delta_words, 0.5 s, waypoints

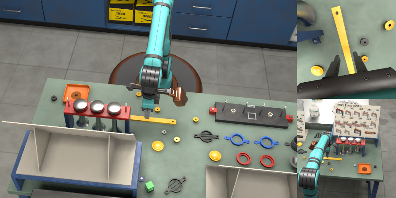R 65 1315 1023, 0 100 0, 9 0 100, 38. Camera 1374, 4 77 64, 100 -5 0

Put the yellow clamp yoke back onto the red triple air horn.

R down 44 tipaway 0
